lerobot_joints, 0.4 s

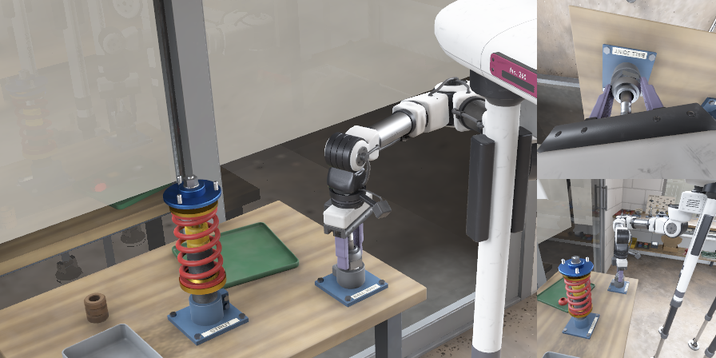R joints 16 82 -92 137 -97 94 85, 437 262 71, 0 0 -100, -59 81 0, 45. Torso joints 561. Base. Camera -935 875 991, 85 -28 -44, -35 -93 -7
{"j1.pos": 15.9, "j2.pos": 82.1, "j3.pos": -91.9, "j4.pos": 137.2, "j5.pos": -96.8, "j6.pos": 94.5, "j7.pos": 85.0, "grip.pos": 41, "t1.pos": 560.6, "forward.pos": 0.0, "left.pos": 0.0, "turn_left.pos": 0.0}

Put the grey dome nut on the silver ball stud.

{"j1.pos": 16.0, "j2.pos": 78.5, "j3.pos": -91.0, "j4.pos": 137.5, "j5.pos": -99.1, "j6.pos": 97.7, "j7.pos": 138.1, "grip.pos": 31, "t1.pos": 560.6, "forward.pos": -0.2, "left.pos": 0.0, "turn_left.pos": 0.0}
